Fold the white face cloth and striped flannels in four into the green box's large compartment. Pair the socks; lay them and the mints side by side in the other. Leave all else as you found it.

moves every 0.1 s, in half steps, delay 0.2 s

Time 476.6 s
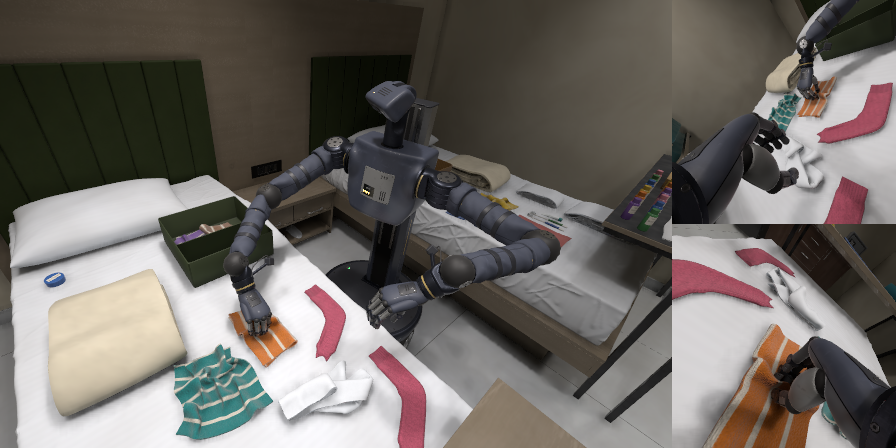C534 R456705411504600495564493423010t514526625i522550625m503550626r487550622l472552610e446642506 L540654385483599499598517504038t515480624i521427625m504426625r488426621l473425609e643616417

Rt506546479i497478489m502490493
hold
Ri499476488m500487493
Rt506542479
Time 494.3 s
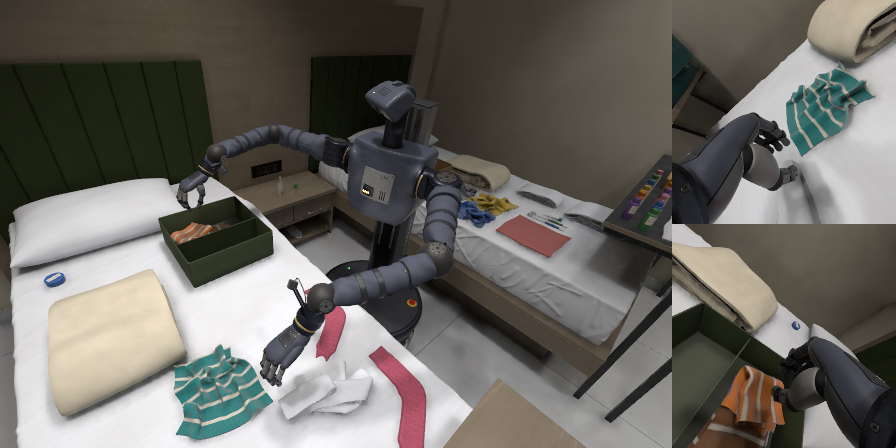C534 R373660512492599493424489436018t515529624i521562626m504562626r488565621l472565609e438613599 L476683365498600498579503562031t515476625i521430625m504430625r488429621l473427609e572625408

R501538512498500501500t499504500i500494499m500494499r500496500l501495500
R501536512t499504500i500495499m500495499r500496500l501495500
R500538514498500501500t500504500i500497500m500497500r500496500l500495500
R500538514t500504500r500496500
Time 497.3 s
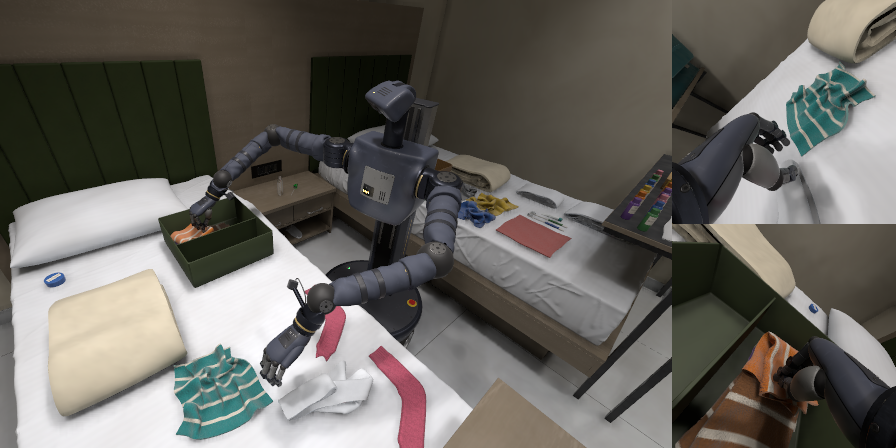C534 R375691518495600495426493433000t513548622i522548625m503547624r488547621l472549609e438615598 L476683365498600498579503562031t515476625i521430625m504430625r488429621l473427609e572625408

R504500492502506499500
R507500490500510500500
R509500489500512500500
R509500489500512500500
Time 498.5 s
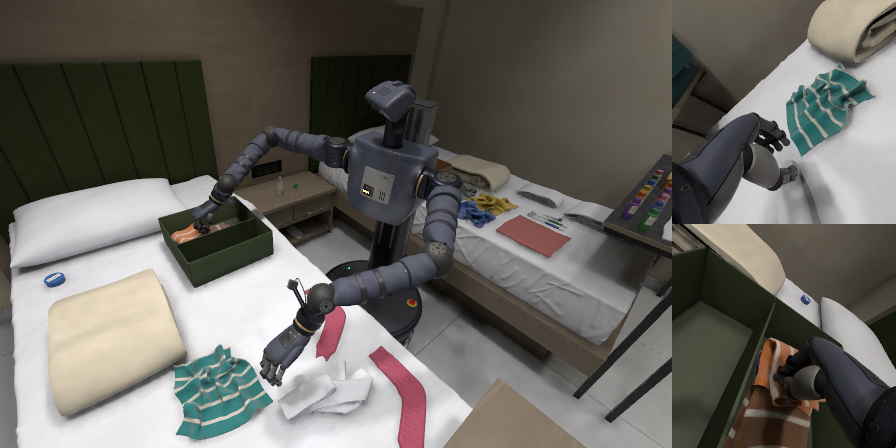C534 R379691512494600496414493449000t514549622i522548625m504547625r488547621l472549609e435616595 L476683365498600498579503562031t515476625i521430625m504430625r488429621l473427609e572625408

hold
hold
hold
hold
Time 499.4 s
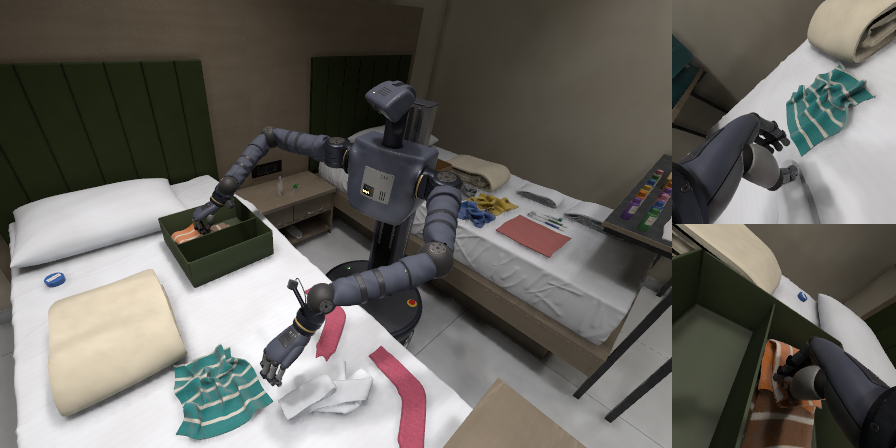C534 R380691510494600497412493453000t514549622i522548625m504547625r488547621l472549609e435616593 L476683365498600498579503562031t515476625i521430625m504430625r488429621l473427609e572625408

R502470499t502475503i499521501m501520502r499518501l500520500
R500470500t501475504i500515501m500515501r500516500
R498468501i500512500m501511500r500509499l501507499
R494458499500494500500r501505499l501503499
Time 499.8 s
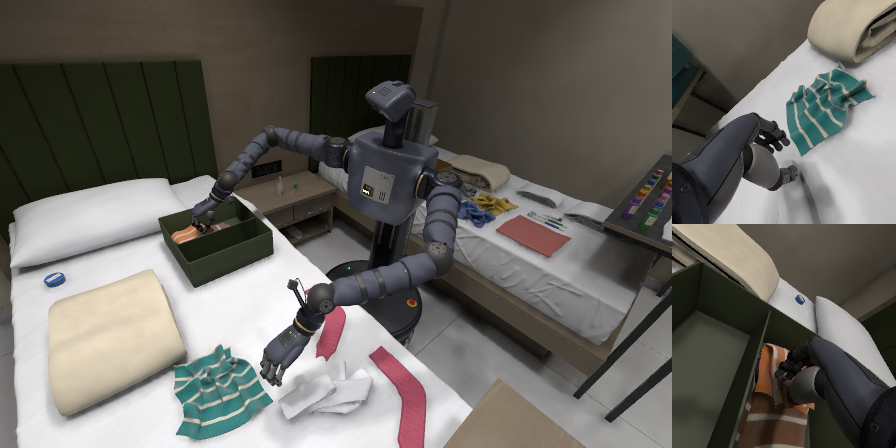C534 R380685510494600497412493453004t514540622i521558625m503559626r487560622l471566610e435615595 L476683365498600498579503562031t515476625i521430625m504430625r488429621l473427609e572625408

R491448494500488500500
R487442492498486501500
R488444494498486501500
R487442495498486501500
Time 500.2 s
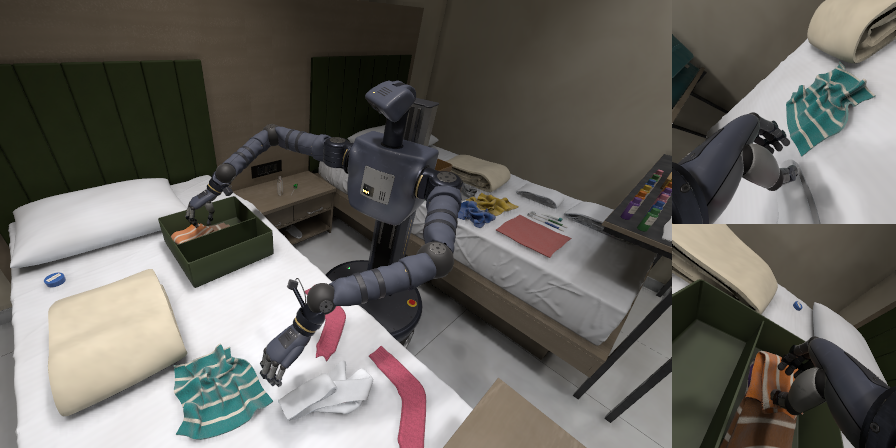C534 R379676510494600496414493449031t515524625i521570625m504570626r488570621l472572609e436614596 L476683365498600498579503562031t515476625i521430625m504430625r488429621l473427609e572625408

R488442494500488500500
R488442494501488502500
R488448494500486503500
R492466496
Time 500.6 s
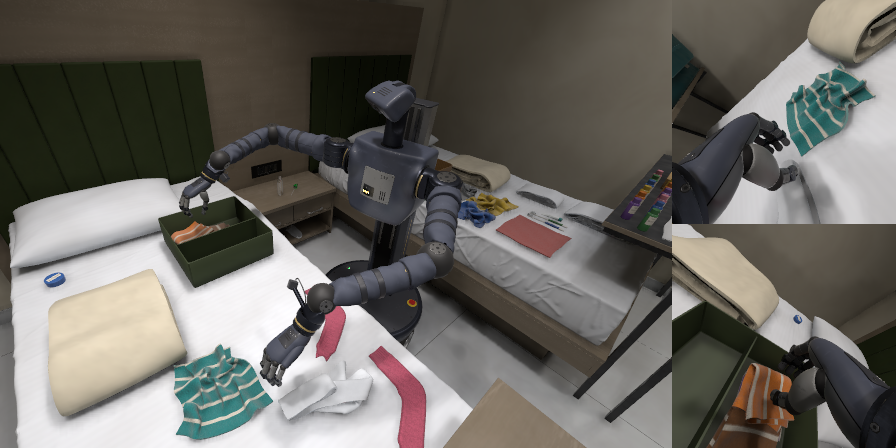C534 R376665509494600495419492442032t515524625i521570625m504570626r488570621l472572609e436613596 L476683365498600498579503562031t515476625i521430625m504430625r488429621l473427609e572625408

L500500500
hold
hold
hold
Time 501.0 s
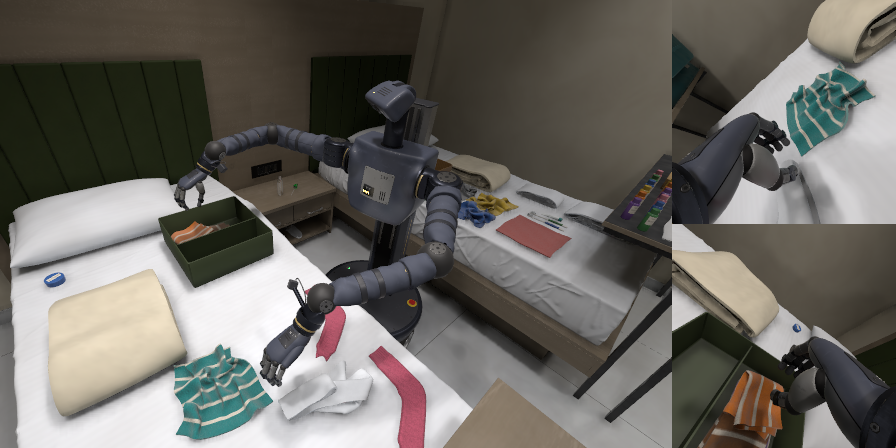C534 R374656508493600494424491436032t515524625i521570625m504570626r488570621l472572609e436613596 L476683365498600498579503562031t515476625i521430625m504430625r488429621l473427609e572625408

hold
R500504500 L500504500
R500518500e500518500 L500518500e500518500
R500534500e500536500 L500534500e500536500
R500544500e500544500 L500546500e500544500
R502544499e500542500 L500544500e500544500
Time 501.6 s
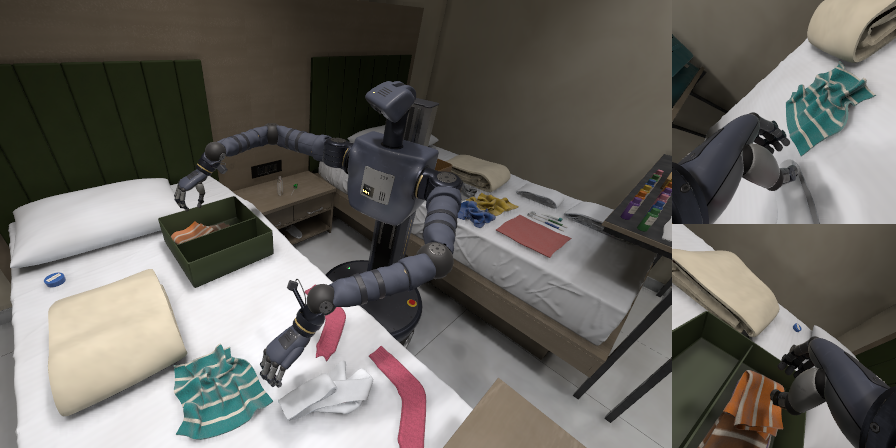C534 R374658508493600494424491436032t515524625i521570625m504570626r488570621l472572609e436614596 L476684365497600498579504562031t515476625i521430625m504430625r488429621l473427609e571626408

R502538499e500542500 L500538500e500540500
R500526500e500532500 L500526500e502528499
hold
hold
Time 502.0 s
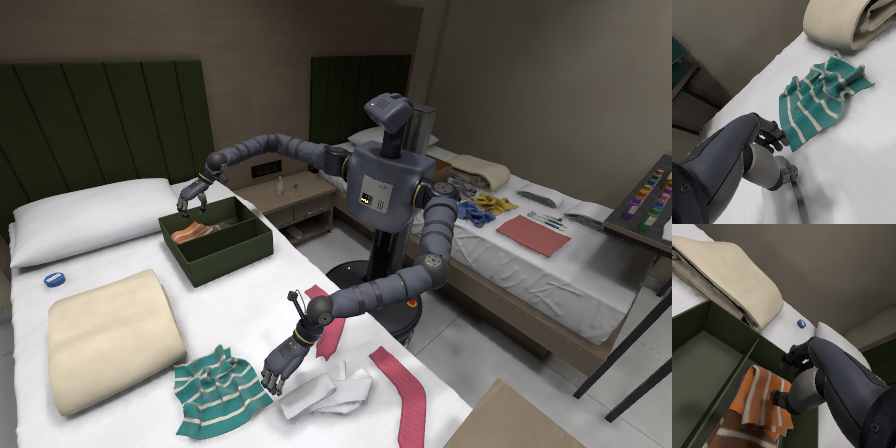C534 R374667507493600494424491436032t515524625i521570625m504570626r488570621l472572609e436623596 L476693365498600498579503562031t515476625i521430625m504430625r488429621l473427609e571636408

hold
hold
hold
R518492480500496500500 L496502498500498500500
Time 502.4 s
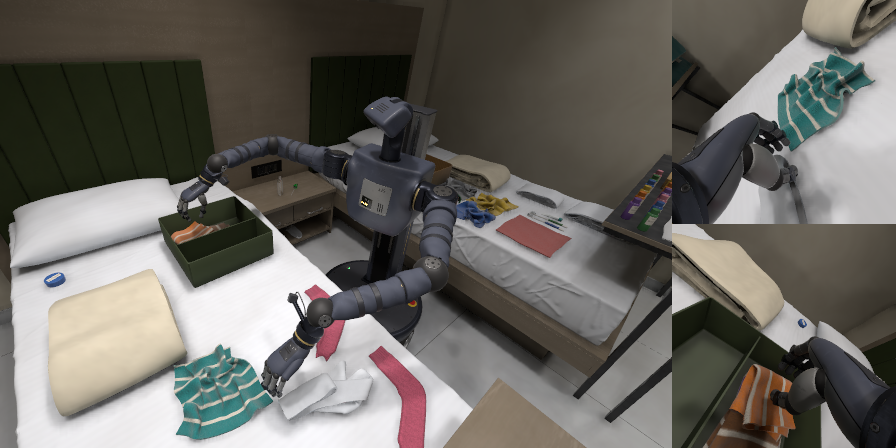C534 R374669507493600494424491436032t515524625i521570625m504570626r488570621l472572609e436625596 L476695365497600498579503562031t515476625i521430625m504430625r488429621l473427609e571637408

R536484460500494500500 L489502495
R543482450502494499500 L487504495502498499500
R541482451500492500500 L487504495
R540482452500492500500 L487504495500498500500
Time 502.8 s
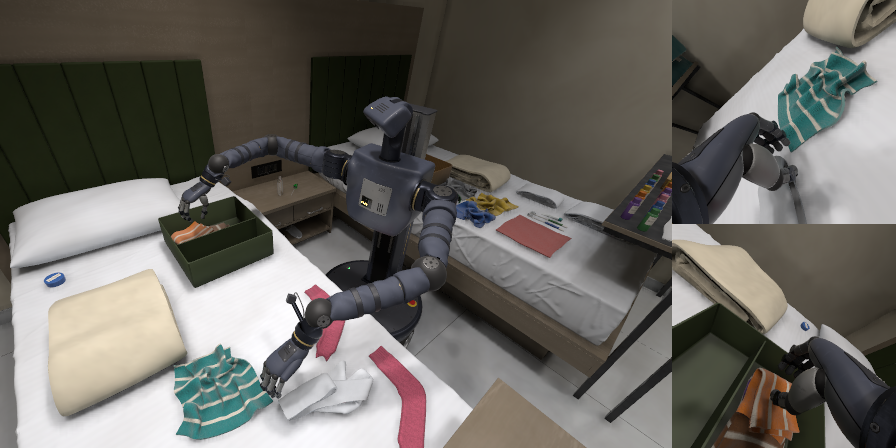C534 R377668505493600494425491435032t515524625i521570625m504570626r488570621l472572609e435625594 L475695365498600498578503562031t515476625i521430625m504430625r488429621l473427609e570637408

R540482452499494498500 L487504495500498500500
R541482451499494498500 L485504493500498500500
R541484451500492500500 L485504493500498500500
R545492449 L488506494500498500500
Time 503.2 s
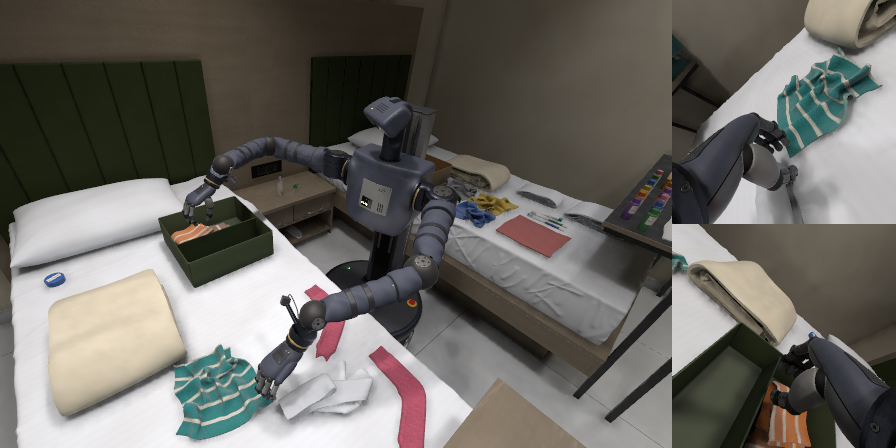C534 R387663493494600494429491431032t515524625i521570625m504570626r488570621l472572609e433624589 L472696364498600498577502563031t515476625i521430625m504430625r488429621l473427609e565638410

R547500445500496500500 L491506494
R548504444502496499500 L491506491
R548504444500496500500 L490506493
R547504445500496500500 L491508494
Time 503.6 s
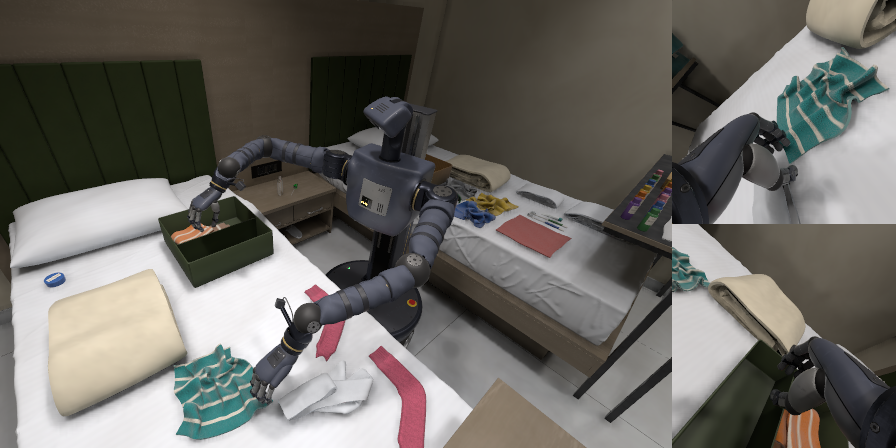C534 R396662481494600494432491428032t515524625i521570625m504570626r488570621l472572609e430623582 L469698362498600499576502564031t515476625i521430625m504430625r488429621l473427609e560639413

R547504445500496500500 L491508494
R547504445500496500500 L490506493
R548504444500496500500e491488450 L490506493
R547504445500496500500e493490449 L490506493
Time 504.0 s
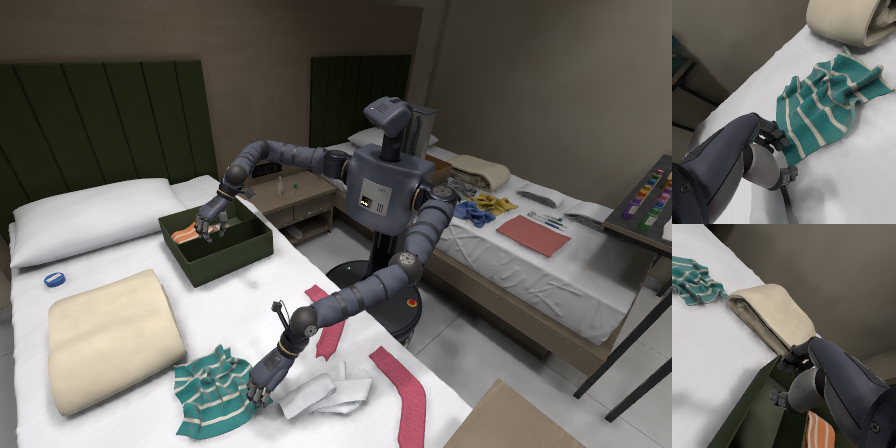C534 R407663469495600494434492426032t515524625i521570625m504570626r488570621l472572609e427622571 L467699361498600499577502564031t515476625i521430625m504430625r488429621l473427609e556640415

R545502449500496500500e495498447 L491508494
R527502469e497500465
R509500489
hold
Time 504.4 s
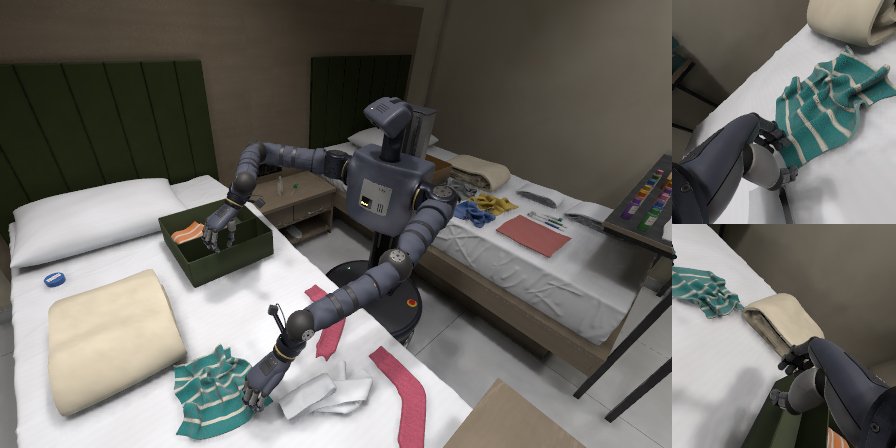C534 R417664457495600494436492424032t515524625i521570625m504570626r488570621l472572609e425621560 L465701359498600499577502564031t515476625i521430625m504430625r488429621l473427609e550641420

hold
L500510497
L502520499
L501520502
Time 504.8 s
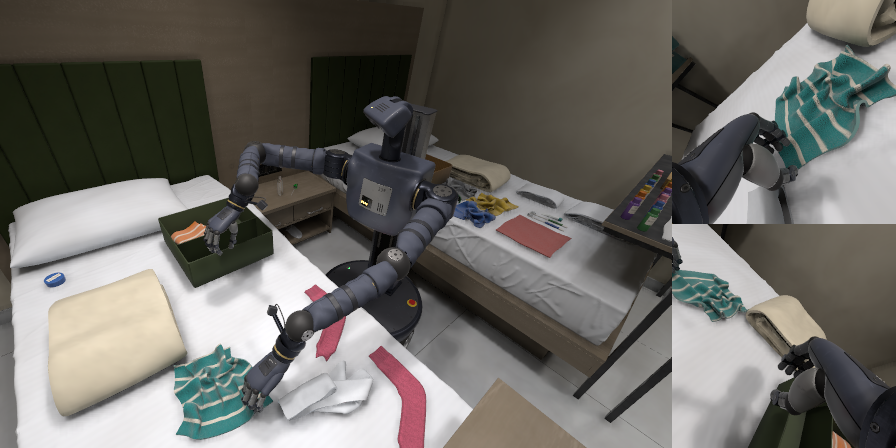C534 R418664456495600494436492423032t515524625i521570625m504570626r488570621l472572609e425621558 L465701359498600499577502564031t515476625i521430625m504430625r488429621l473427609e549641420

R500500500 L500512500
L500508500
L500508503
L500510500
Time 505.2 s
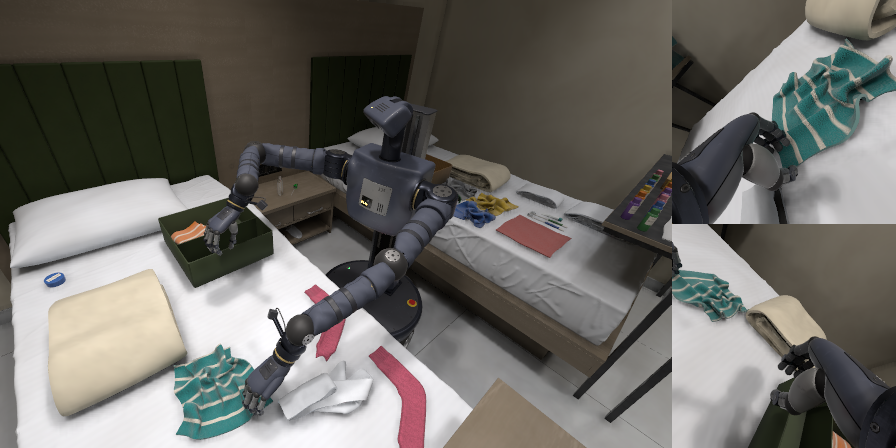C534 R418664456495600494436492423032t515524625i521570625m504570626r488570621l472572609e425621558 L465704359498600499577502564031t515476625i521430625m504430625r488429621l473427609e547642422

L502508499
hold
Lm500499500
hold
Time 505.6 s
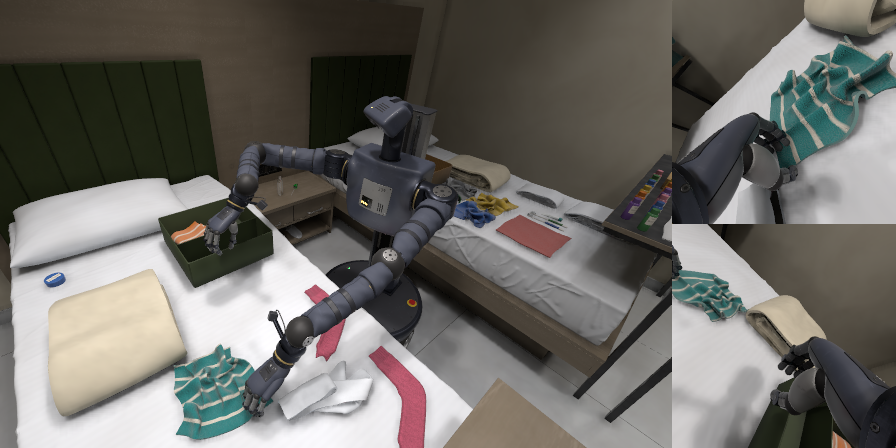C534 R418664456495600494436492423032t515524625i521570625m504570626r488570621l472572609e425621558 L465706359498600498577502564031t515476625i521430625m504430625r488429621l473427609e546643423

hold
L500502500498500501500t500494500i500504501m500504501r500504500l500505500
L501504502496500505500
Lt500494500i500505500m500504500r500504500l500505500
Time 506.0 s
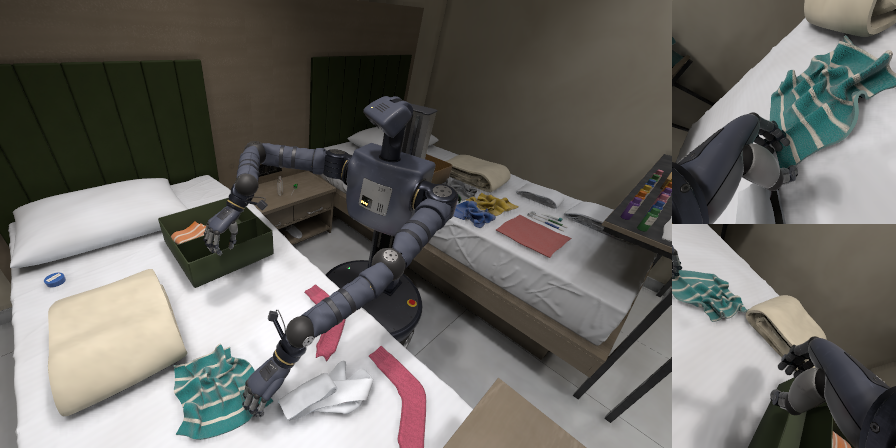C534 R418664456495600494436492423032t515524625i521570625m504570626r488570621l472572609e425621558 L465706359498600498576503564031t515476625i521430625m504430625r488429621l473428609e546643423

Lt500495500i500508500m500506500r500504500l500505500
Lt500495500r500504500
Lt500495500i500507500m500505500r500504500l500504500
Lt500495500i500509499m500506500r500504500l500504500
